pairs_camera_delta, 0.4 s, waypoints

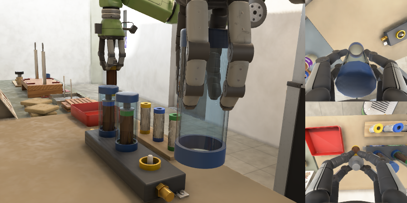R -134 -114 885, -2 98 21, 53 19 -83, 5, tips 19 -11 144, 18 10 144, -18 10 144, -18 -11 145. L 55 -11 291, -3 98 21, -1 -21 98, 35, tips 19 25 145, 18 -26 145, -18 -26 145, -18 26 145. Base. Camera 300, 3 -98 -21

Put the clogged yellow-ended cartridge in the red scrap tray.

R: position x=-62 y=-24 z=+94 rotation rx=+0.2 ry=+0.0 rz=+0.4 grip=-5 thumb thumb_x=-2 thumb_y=+16 thumb_z=-8 index index_x=+2 index_y=-27 index_z=-16 middle middle_x=+2 middle_y=-27 middle_z=-16 ring ring_x=+2 ring_y=+29 ring_z=-17 | L: position x=+0 y=-1 z=+0 grip=-15 thumb thumb_x=-2 thumb_y=-38 thumb_z=-19 index index_x=+3 index_y=+55 index_z=-39 middle middle_x=+3 middle_y=+55 middle_z=-39 ring ring_x=+3 ring_y=-54 ring_z=-38 | base forward=+0 left=+0 turn_left=+0.0
